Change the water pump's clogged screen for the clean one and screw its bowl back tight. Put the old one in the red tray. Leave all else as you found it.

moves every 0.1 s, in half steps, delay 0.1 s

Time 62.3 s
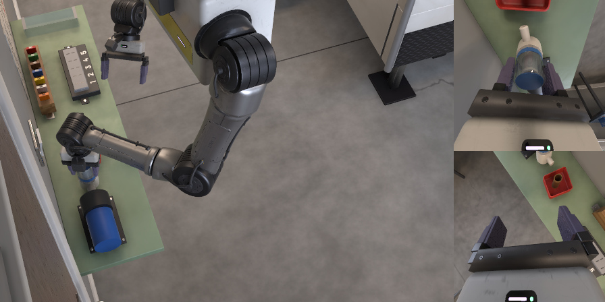C559 R435903550490572431401500514094e470841653 L411928495500600499599500483049e487878465

L502502506500600500500
L502502506500600500500
L504502505500600500500
L504502505502602499500
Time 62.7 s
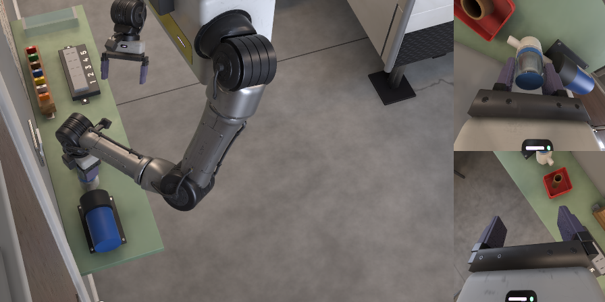C559 R435903550490572431401500514094e470841653 L411928495500600500561500420049e481873453

L504502505500600500500e466472458
L504502505500600500500
L504502505500600500500
L503502503500600500500
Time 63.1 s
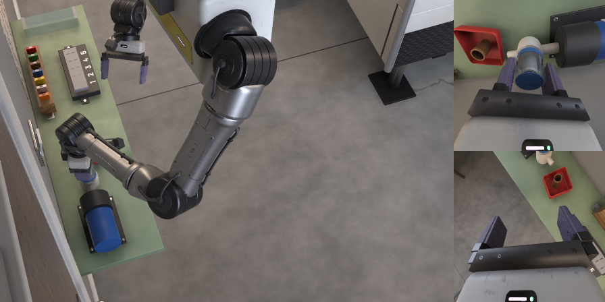C559 R435903550490572431401500514094e470841653 L411928495500600500489500401049e474868445

L503502503500600500500
L503500503500600500500
L503500503500600500500
L503500503500600500500
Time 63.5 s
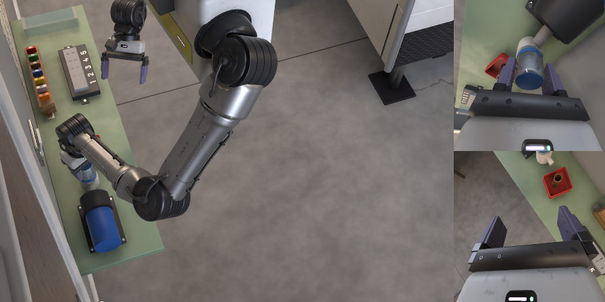C559 R435903550490572431401500514094e470841653 L411928495500600500430500428049e467862439

L503500503500600500500e462464482
L501500502500600500500
L501500502500600500500
L501500502498594501500
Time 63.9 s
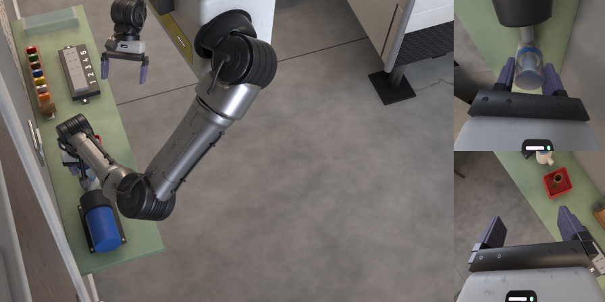C559 R435903550490572431401500514094e470841653 L412929495500600500400500506049e459854435

L501500502500558500500
L501500502500520500510
L501500502500504500509
L501500502500500500500
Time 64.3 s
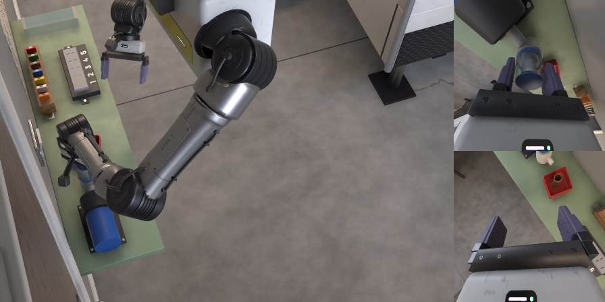C559 R436903551490572431401500514094e470841653 L412929495500600500413500549049e455850434

hold
hold
L497498500
L497498500500492500500
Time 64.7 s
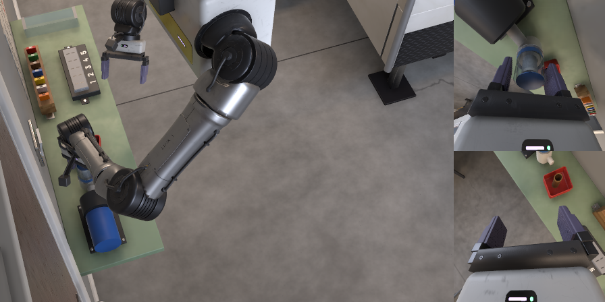C559 R436903551490572431401500514094e470841653 L412929496500600500413500549058e455850434

L500498500500456500500
L500500500500416500500
L502500499498398501500
L500500500498396501500
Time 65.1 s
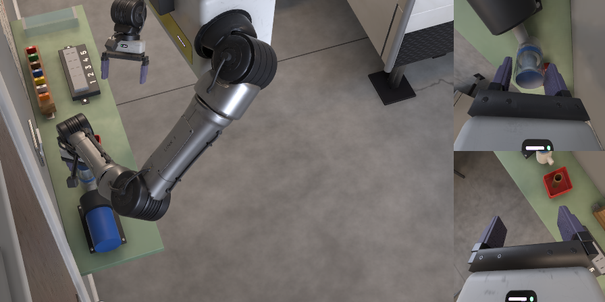C559 R436903551490572431401500514094e470841653 L412928496500600501402500518058e459853435

L500500500500396500500e531530513
L500502500500394500500
L499500498500396500500
L500500500500396500500
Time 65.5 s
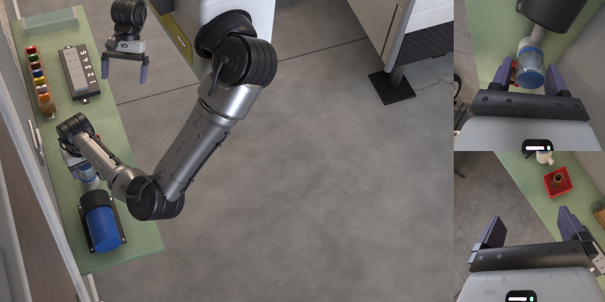C559 R436903551490572431401500514094e470841653 L412928496500600500418500443058e466861438

L500500500500396500500
L500500500500396500500
L500502500500396500500e531526531
L500502500500396500500
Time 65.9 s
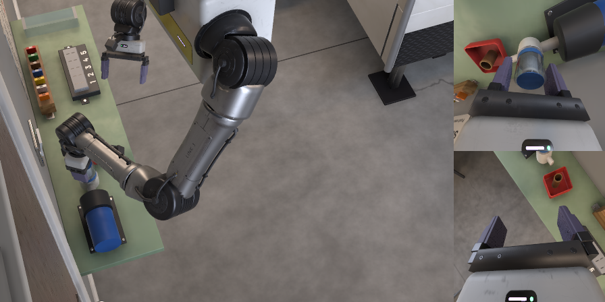C559 R436903551490572431401500514094e470841653 L412928496500600500483500401058e474868444

L500500500500394500500
L501500502500396500500
L501500502498396501500
L500500500498396501500e528520547
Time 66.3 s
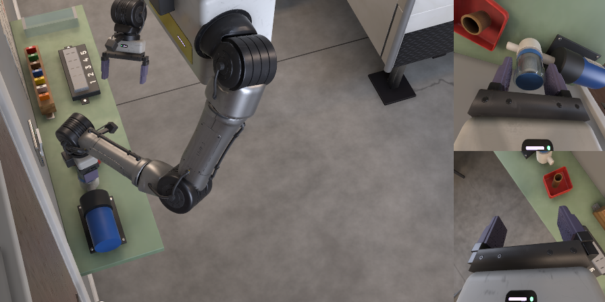C559 R436903551490572431401500514094e470841653 L412928496500600501551500414058e481873453

L500500500500396500500
L500500500500396500500
L501500502500396500500e523514559
L501500502500396500500
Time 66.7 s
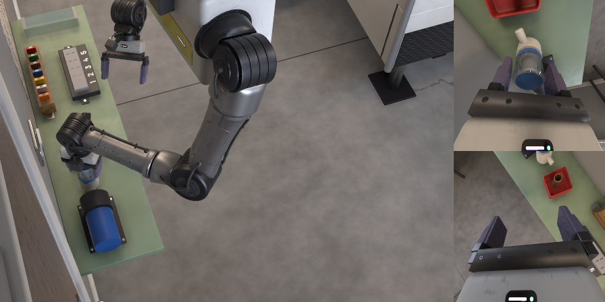C559 R436903551490572431401500514094e470841653 L412928496500600500599500485058e488877465

L499500498500396500500
L500500500500402500500e514502561
L501500502497440500500
L500500500497478500500
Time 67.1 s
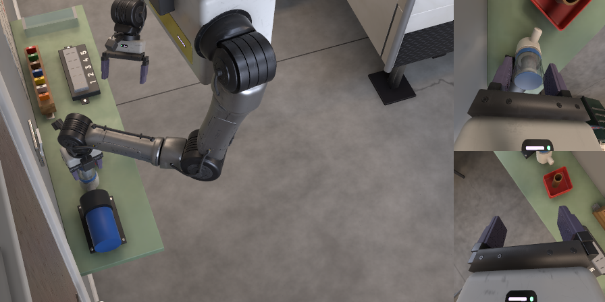C559 R436903551490572431401500514094e470841653 L412928496500600501581499558058e492879478

hold
L498500501500502500483
hold
hold
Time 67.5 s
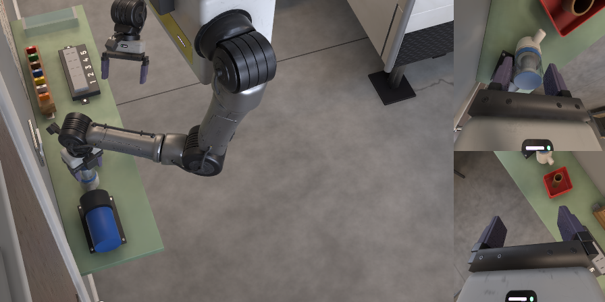C559 R436903551490572431401500514094e470841653 L412928496500600500575500566058e492879480

hold
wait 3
L504500502500500500490
hold
hold
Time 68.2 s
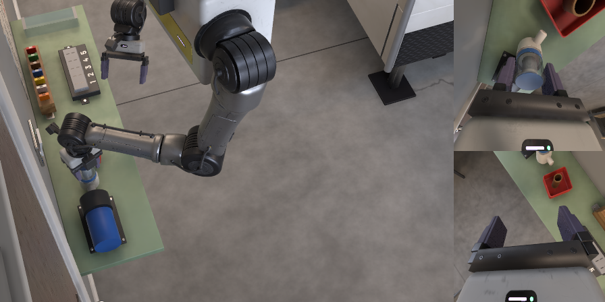C559 R435903551490572431401500514094e470841653 L411928495500600500576500566048e492879480

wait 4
L503500503500544500500
L503500503500588500500e487500441
L503500503500604500500
L503500503500606500500
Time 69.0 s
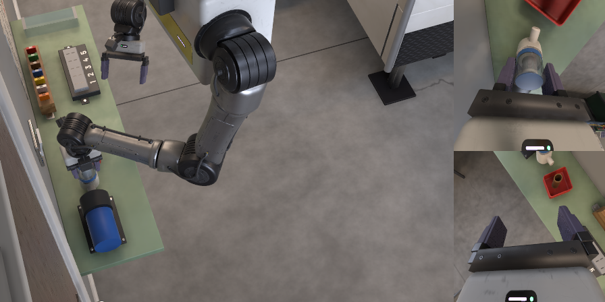C559 R436903550490572431401500514094e470841653 L411928495500600500592500539048e490879474

L501500502500606500500
L501500502500606500500e472482438
L501500502500604500500
L501500502500604500500
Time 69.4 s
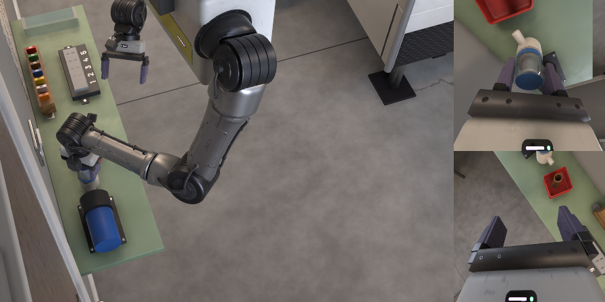C559 R436903551490572431401500514094e470841653 L412929495500600500588500452048e485876461

L501500502500604500500
L500500503500606500500
L500500503500606500500e463472455
L500500503500604500500
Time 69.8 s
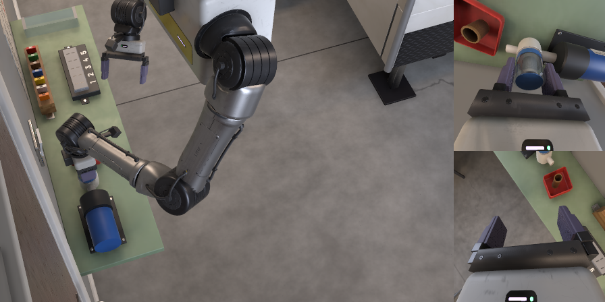C559 R436903550490572431401500514094e470841653 L412929495500600500537500407048e479872450

L500500503500604500500
L500500503500604500500
L501500504500604500500
L501500504500604500500e461466472
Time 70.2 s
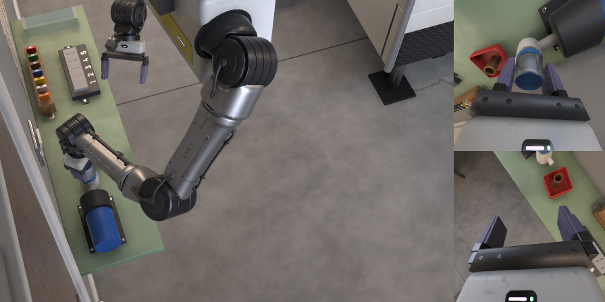C559 R436903550490572431401500514094e470841653 L412929495500600500451500413048e471865442

L501500504500606500500
L501500504500606500500
L501500504500604500500
L501500504500604500500
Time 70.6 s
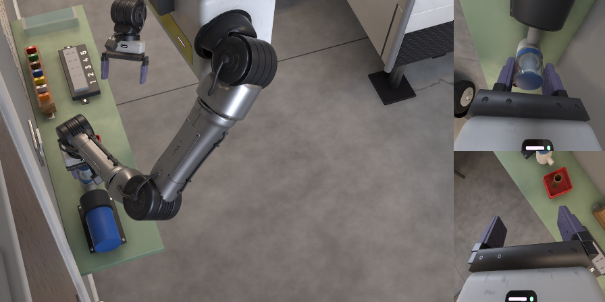C559 R435903550490572431401500514094e470841653 L412929495500600500403500474048e463858437

L501500504500606500500
L501500504500598500500
L501500504500560500500
L501500504500522500510
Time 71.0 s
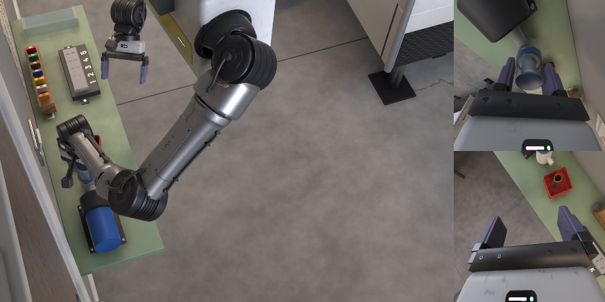C559 R435903550490572431401500514094e470841653 L412929495500600500411500545048e456851434

hold
hold
hold
hold
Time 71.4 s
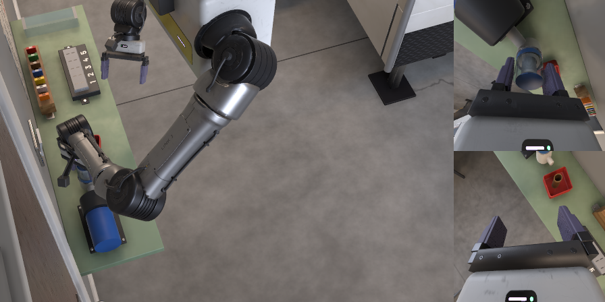C559 R436903551490572431401500514094e470841653 L412929495500600500413500549051e455850434

L498498501
L500498500500492500500
L500500500500456500500e511510501
L500500500500416500500
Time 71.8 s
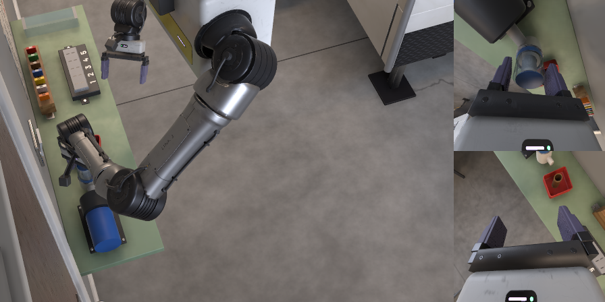C559 R436903551490572431401500514094e470841653 L412929496500600500410500543058e456851434

L500500500500398500500
L500500500500394500500
L499500498500394500500
L500502500500396500500
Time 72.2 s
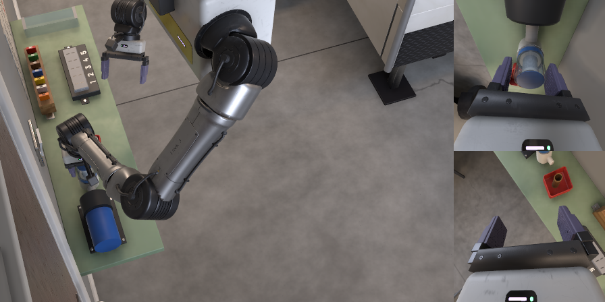C559 R436903551490572431401500514094e470841653 L412929496500600500405500469058e462857436

L502502499500396500500e532530520
L500500500500396500500
L500500500498396501500
L501500502500396500500
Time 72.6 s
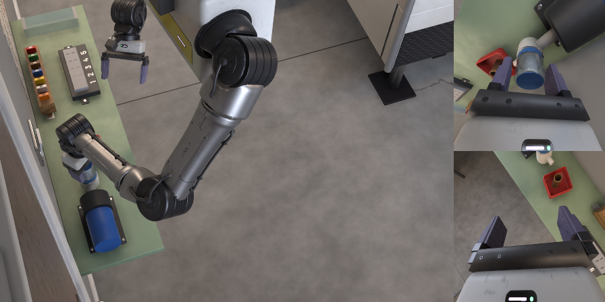C559 R436903551490572431401500514094e470841653 L412929496500600501455500411058e470864441

L501500502500396500500
L499500498500396500500e531526534
L500500500500396500500
L500500500500396500500
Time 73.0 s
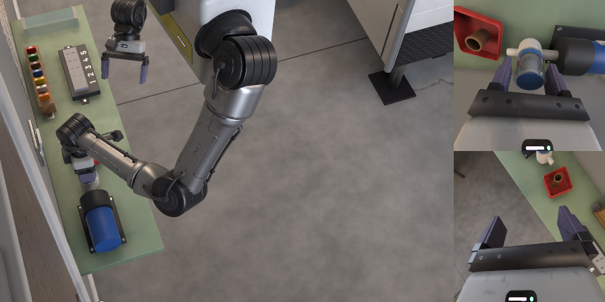C559 R436903551490572431401500514094e470841653 L412929496500600500532500405058e478870448

L501502502500394500500
L498500501500394500500e527520548
L500500500499396498500
L500500500498398501500
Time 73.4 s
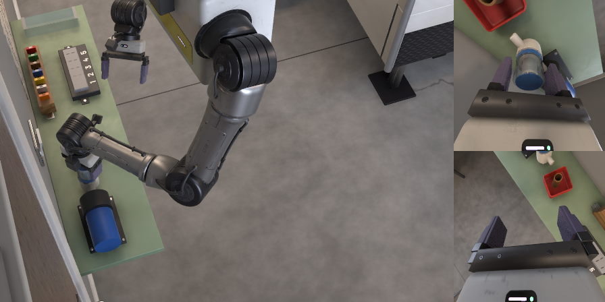C559 R436903551490572431401500514094e470841653 L412929496500600501590500457058e484876458

L501502502498396501500
L501500502500396500500e521510557
L498500501500396500500
L499500498500402500500
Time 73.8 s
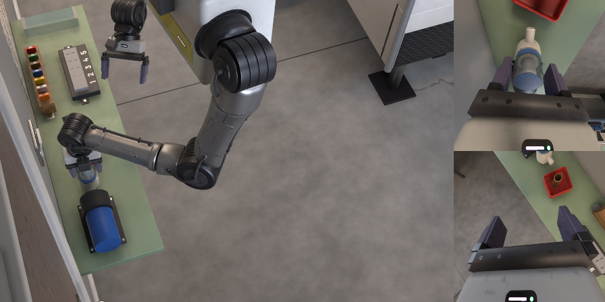C559 R436903551490572431401500514094e470841653 L412929496500600501594500534058e490879471

L501500502500440500500
L500500500498480501500
hold
L500500500499500498482
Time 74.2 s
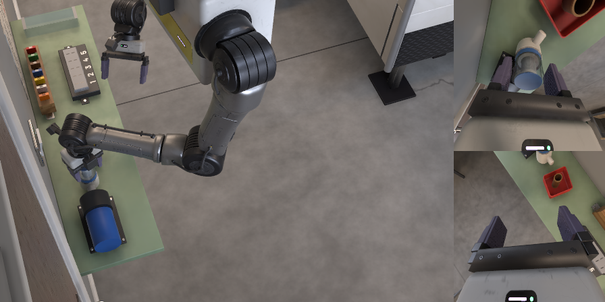C559 R436903551490572431401500514094e470841653 L412929496500600500575500566058e492879480

hold
L498498501500502500500
L500500500
hold
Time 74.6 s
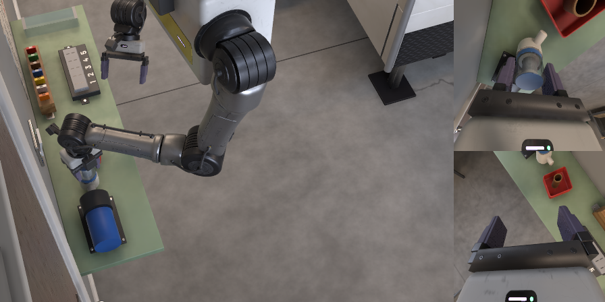C559 R435903551490572431401500514094e470841653 L411929495500600500576500566049e492879480

hold
hold
L503500503500500500490
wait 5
L503500503500542500500e495500465
L503500503500584500500
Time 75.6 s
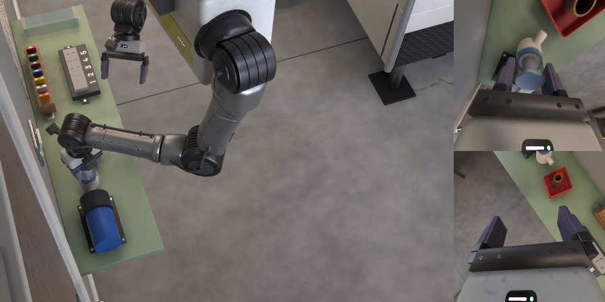C559 R436903551490572431401500514094e470841653 L411929495500600500578500563048e492879480

L503500503500600500500
L503500503500602500500
L503500503500602500500e478488438
L503500503500602500500
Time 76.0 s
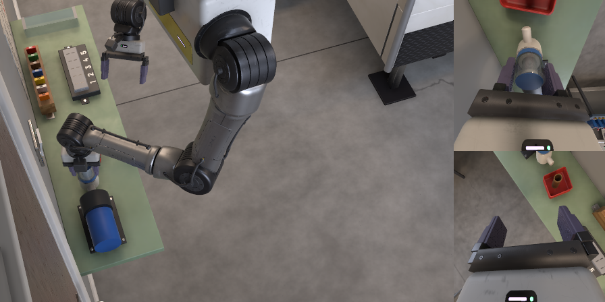C559 R435903550490572431401500514094e470841653 L412929495500600500600500503048e488878468

L501500502500600500500
L501500502500600500500
L501500502500600500500e468478449
L501500502500602500500
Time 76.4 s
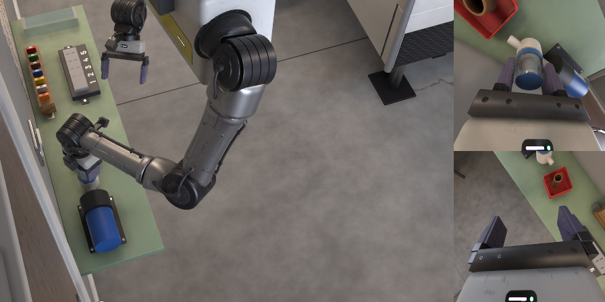C559 R436903551490572431401500514094e470841653 L412929495500600500567500426048e483875456

L500500503500600500500
L501500504500600500500
L501500504500600500500
L501500504500600500500
